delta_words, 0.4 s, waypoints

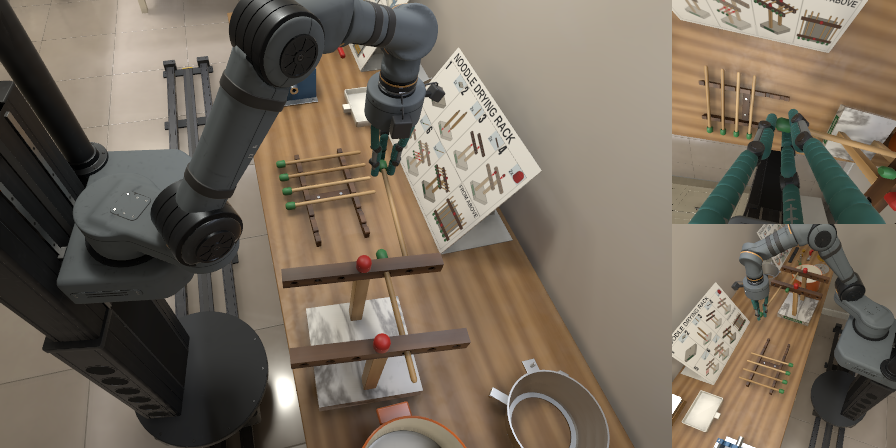R 118 669 619, 0 100 0, 92 0 -39, 23. Base. Camera 900, 3 82 58, 100 -3 0

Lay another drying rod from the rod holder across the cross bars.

R right 15 down 1 near 108 close 23 B500500500
